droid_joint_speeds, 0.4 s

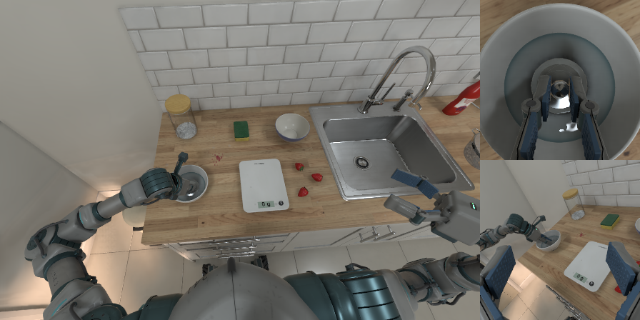R joints 4 53 83 142 -50 86 29, 213 -326 1284, 71 69 -13, 62 -71 -35, 96. L joints 60 47 -60 131 -122 90 44, 435 133 952, 37 -20 -91, -49 -87 -1, 19. Torso joints 358. Base. Camera 78 -11 1648, 54 -7 -84, -14 -99 0

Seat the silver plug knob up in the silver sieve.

[0.00, 0.00, 0.00, 0.00, 0.00, 0.00, 0.00, 0.00, 0.34, -0.12, 0.21, 0.01, 0.33, 0.32, 0.17, 1.00, 0.000, 0.000, 0.000, 0.000]
